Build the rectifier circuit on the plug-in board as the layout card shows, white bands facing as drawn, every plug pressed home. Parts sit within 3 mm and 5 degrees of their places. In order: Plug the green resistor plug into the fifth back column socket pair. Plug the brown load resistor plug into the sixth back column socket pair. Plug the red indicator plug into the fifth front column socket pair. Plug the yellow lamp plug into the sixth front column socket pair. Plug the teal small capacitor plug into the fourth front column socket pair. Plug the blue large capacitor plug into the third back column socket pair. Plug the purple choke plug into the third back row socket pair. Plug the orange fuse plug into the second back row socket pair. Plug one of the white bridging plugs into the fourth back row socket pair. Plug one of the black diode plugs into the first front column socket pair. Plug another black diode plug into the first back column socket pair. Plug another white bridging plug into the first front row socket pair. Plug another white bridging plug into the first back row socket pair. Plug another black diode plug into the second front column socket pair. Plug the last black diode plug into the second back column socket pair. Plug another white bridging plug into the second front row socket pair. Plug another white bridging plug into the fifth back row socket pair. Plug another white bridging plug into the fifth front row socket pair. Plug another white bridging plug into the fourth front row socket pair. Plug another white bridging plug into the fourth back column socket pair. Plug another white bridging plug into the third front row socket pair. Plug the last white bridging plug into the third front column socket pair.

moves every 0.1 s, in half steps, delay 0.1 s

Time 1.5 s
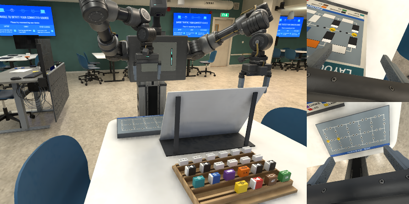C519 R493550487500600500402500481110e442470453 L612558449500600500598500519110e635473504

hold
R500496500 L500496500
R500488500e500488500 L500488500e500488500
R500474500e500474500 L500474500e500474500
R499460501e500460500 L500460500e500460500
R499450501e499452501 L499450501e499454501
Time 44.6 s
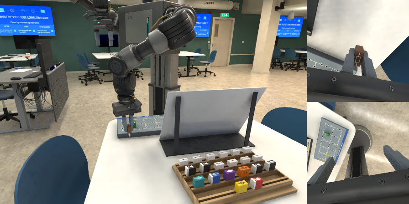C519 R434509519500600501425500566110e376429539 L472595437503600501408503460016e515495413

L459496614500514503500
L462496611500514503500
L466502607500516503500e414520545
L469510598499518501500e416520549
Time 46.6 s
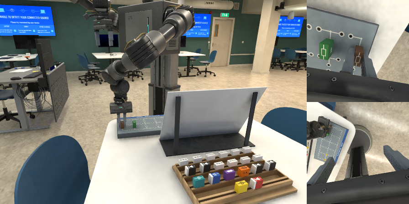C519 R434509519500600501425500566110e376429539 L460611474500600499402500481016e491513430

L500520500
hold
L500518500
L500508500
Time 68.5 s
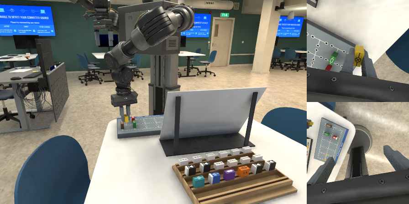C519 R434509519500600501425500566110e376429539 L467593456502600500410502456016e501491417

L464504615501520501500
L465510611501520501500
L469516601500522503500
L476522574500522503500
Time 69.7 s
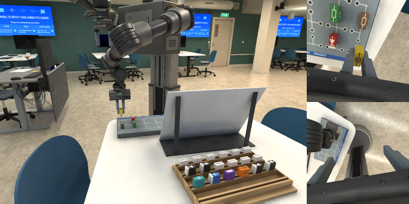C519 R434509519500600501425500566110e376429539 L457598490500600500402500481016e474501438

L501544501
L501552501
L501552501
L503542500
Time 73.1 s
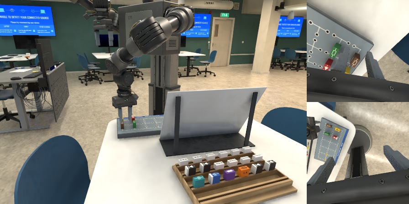C519 R434509519500600501425500566110e376429539 L467598461500600500414500449036e499497420

L539502390500464500500
L541502392500464500500
L544502392500462500500
L545500393500462500500
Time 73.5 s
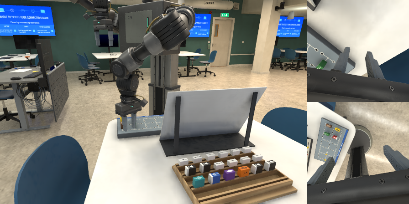C519 R434509519500600500425500566110e376429539 L475599439500600500429500429036e517494412

L549498395500462500500e572482486
L554496399500462500500
L559494401500462500500
L565492404500460500500
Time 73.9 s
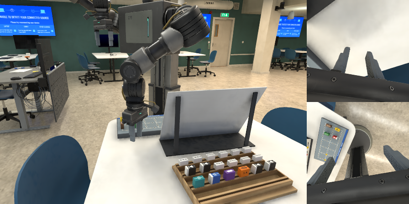C519 R434509519500600501425500566110e376429539 L485598418500600500450500413036e532491409

L571490410500462500500
L578490414500464500500e564486500
L582490418500466500500e561486503
L584492422500468500500e557490505
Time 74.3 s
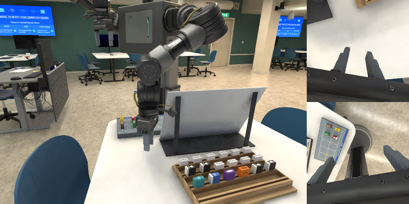C519 R434509519500600501425500566110e376429539 L499597400500600501474501403036e546489409

L588494426499470499500e552494506
L591498426499470499500e548500508
L592502428499470499500e541500509
L589508431500470500500e527506507
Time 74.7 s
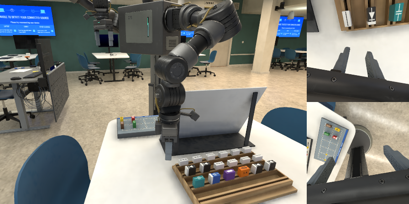C519 R434509519500600501425500566110e376429539 L518596382500600501499501400036e558488410

L584514436500468500500
L574520444499468499500
L552524461499472499500
L529524475497478500500
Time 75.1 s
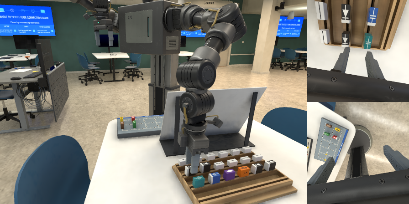C519 R434509519500600501425500566110e376429539 L533598372500600501517501402036e560490411

L510516490
hold
L499498501500500500500
hold
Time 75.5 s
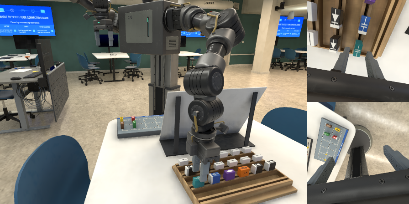C519 R434509519500600501425500566110e376429539 L536602368500600500527500404036e559493412

hold
L501520501
L501540501500498500500
L501550501
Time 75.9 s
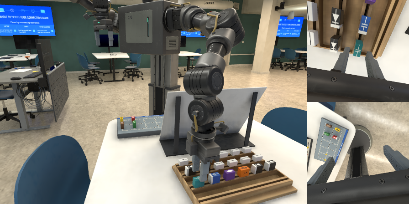C519 R434509519500600501425500566110e376429539 L537604369500600500527500404036e558496412

L499540499
L500524500
hold
hold
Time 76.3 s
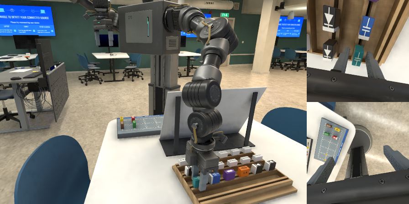C519 R434509519500600501425500566110e376429539 L537611368500600500528500404036e555500412

L500498500500500500464
hold
hold
hold
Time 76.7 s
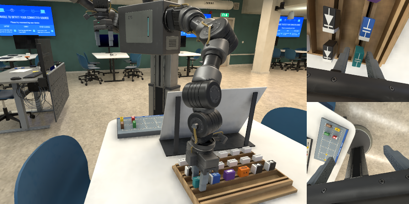C519 R434509519500600501425500566110e376429539 L537611368500600500528500404036e555500412

hold
hold
hold
hold
L499476501500502500500
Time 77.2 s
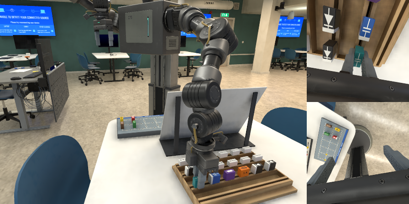C519 R434509519500600501425500566110e376429539 L537611368500600500528500404016e555500412

L493452504500504500500
L471430516500510500500
L445428531500516500500e514444491
L427432541500518500500e501450490
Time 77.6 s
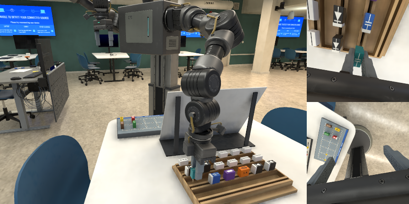C519 R434509519500600501425500566110e376429539 L531599371500600500522500402016e560491411

L420440545501516499500e489460492
L416446547501514499500e476466490
L412448545501516499500
L413450547500518500500
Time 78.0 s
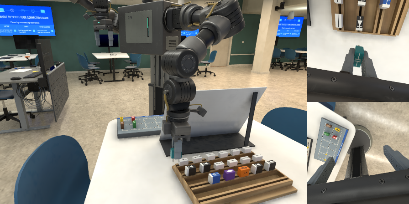C519 R434509519500600501425500566110e376429539 L517589379500600500513500401016e558485410

L413452547501518501500
L413454547501520501500
L410454547501522499500
L414456545501526499500
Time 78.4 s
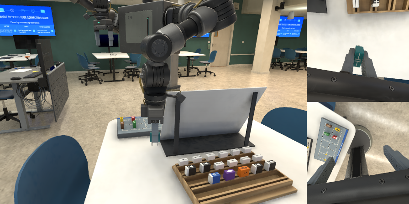C519 R434509519500600501425500566110e376429539 L500580388500600500499500400016e550480409

L424458541500524500500
L440464533500520500500e455474498
L458472526500514500500
L476484516
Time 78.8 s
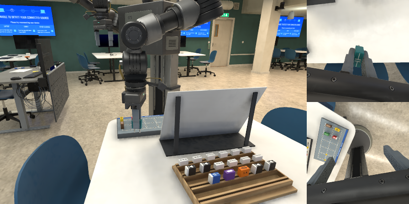C519 R434509519500600501425500566110e376429539 L486572396500600500484500401016e540476408

L492494506
hold
hold
hold
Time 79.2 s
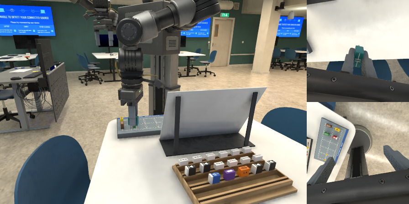C519 R434509519500600501425500566110e376429539 L484570397500600500482500402016e537474408

B496500496
B485500484
L500498503500502500500 B470501467
L500494508 B455502452
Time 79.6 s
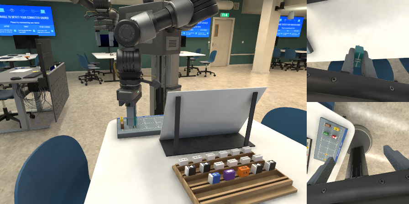C519 R435510522501600501427500568110e377429543 L481571399500600501479501402016e536475409

R504496515 B445503442
L503490511 B441503439
B442503439
B449502447
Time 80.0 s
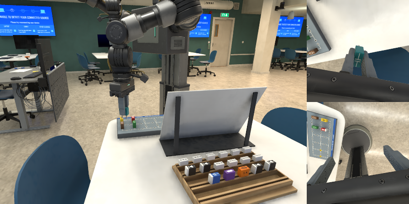C519 R447509552500600500439500579110e391429577 L472570422500600500463500407016e527474420

B462502460
B477501476
R494502492 L497506494
hold
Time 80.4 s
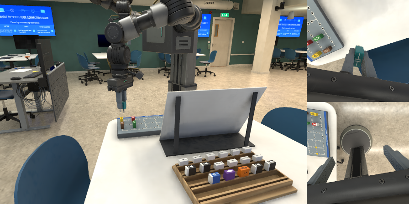C519 R457509567500600500448500585110e406429602 L468570436500600500453500411016e521474430

R496502493
L500502497
hold
hold
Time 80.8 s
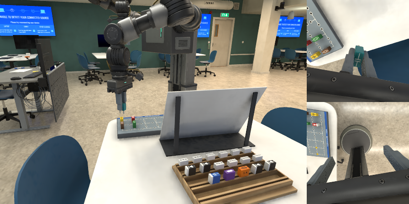C519 R456509566500600501447500585110e406429602 L468571435500600500454500411016e522475430

hold
L499500499
hold
hold
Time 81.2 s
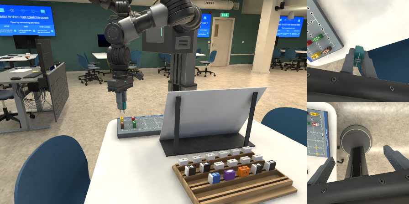C519 R456509566500600500447500585110e406429602 L468571435500600500454500411016e522475430

L509506522500508500500
L518514545500518500500
L527522570500528500500
L532528584500532500500
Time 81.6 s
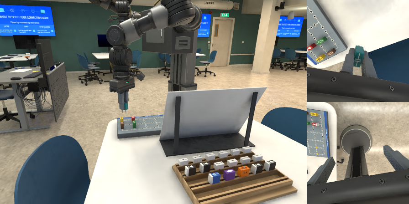C519 R456509566500600500447500585110e406429602 L470572440500600500447500415016e522475430

L534534594500536500500
L531538597500538500500
L526540594501538501500e473526510
L524542593501536499500
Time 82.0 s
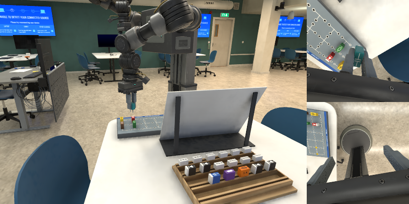C519 R456509566500600501447500585110e406429602 L477580461500600500425499434016e520481431

L526542594501536499500
L526542597500538500500
L530540596500538500500
L530538593500536500500
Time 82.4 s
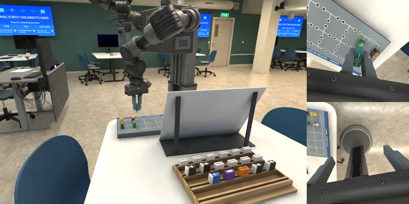C519 R456509566500600501447500585110e406429602 L481588478500600500412500452016e513487434

L530536584500534500500
L529536573501534501500e458542535
L523532551503528500500
L515526528501522499500
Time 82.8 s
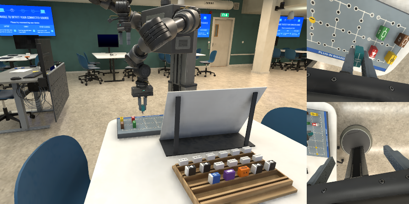C519 R456509566500600500447500585110e406429602 L487595494500600500403500474016e503496441

L506514511
hold
hold
hold
L500518497499500501500
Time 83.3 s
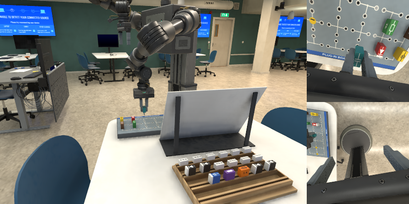C519 R456509566500600500447500585110e406429602 L488598496500600500402500481016e501499443

L499538496
L501554496
L500554497
L501548499
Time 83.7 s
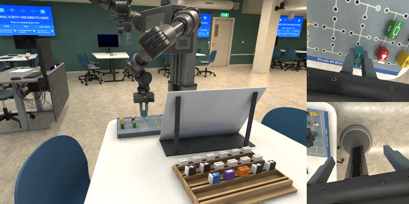C519 R456509566500600500447500585110e406429602 L488606495500600500402500481016e502504444

L500538500
L499528499
L499522499
L499518499
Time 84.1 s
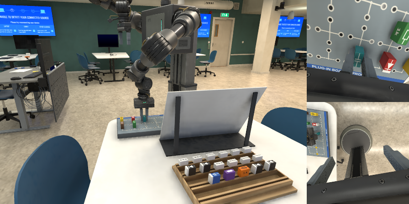C519 R456509566500600500447500585110e406429602 L489612496500600500402500481016e505510445

L499520499
hold
hold
L499508499
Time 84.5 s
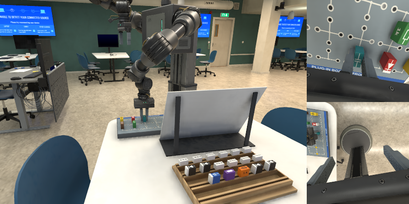C519 R456509567500600500447500585110e406429602 L489612496500600500402500481016e505510445

L499498499
L499496499
hold
hold
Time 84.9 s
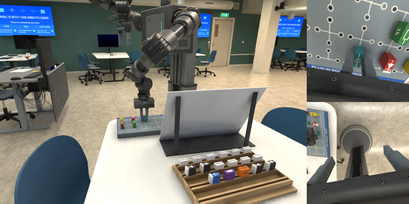C519 R456509566500600501447500585110e406429602 L489612496500600500402500481016e505511445

hold
hold
L499494499
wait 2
L499494499500500500520
hold
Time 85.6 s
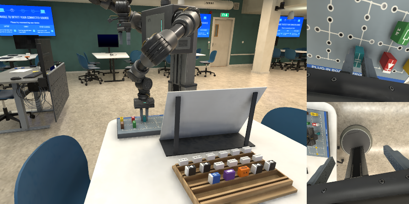C519 R456509566500600500447500585110e406429602 L489612496500600500402500481016e505511445

hold
hold
hold
hold
L500486500
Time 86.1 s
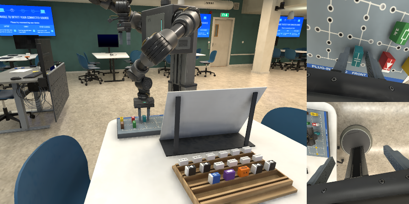C519 R456509566500600500447500585110e406429602 L488612495500600500402500481036e505510445

L499460496500502500500e491466492
L494440475500508500500e502446477
L489438442501516501500e528430460
L484446413503522500500e553432451
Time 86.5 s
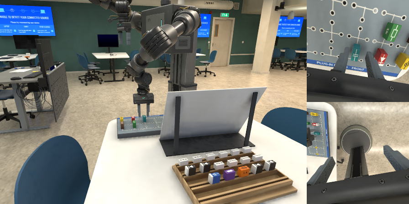C519 R456509566500600500447500585110e406429602 L488603492500600500401500484036e504504443

L483460394503524500500e566440452
L481472390503524500500e566454461
L483482386501524499500e559460468
L484486387500524500500e546466478
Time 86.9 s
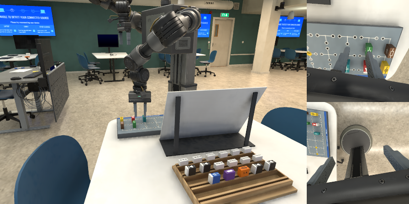C519 R456509566500600501447500585110e406429602 L484596472500600502400500501036e516492434

L485492386500524500500
L488496386500524500500
L492498384500526500500
L498502384500526500500
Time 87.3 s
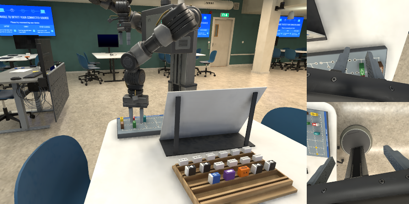C519 R456509566500600500447500585110e406429602 L481594449500600502402500517036e524487430

L502504385500526500500e521500495
L509506387499528501500e521506495
L519506388499530501500
L534508391499532501500
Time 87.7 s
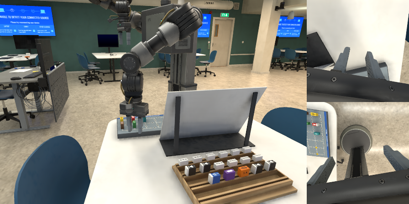C519 R456509566500600501447500585110e406429602 L483596423501600502408500538036e529487428

L545506393497532500500
L561506406496532501500e535512492
L574502413497534503500
L588500421499532501500e562508493
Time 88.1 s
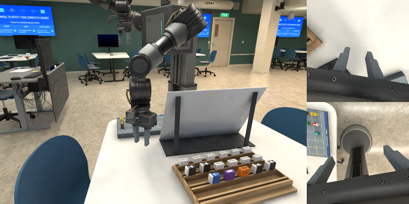C519 R456509566500600500447500585110e406429602 L492597406500600501417500555036e532487428

L594496432499532501500
L599494440497530500500
L601490445497530503500e572496495
L604490450499530501500
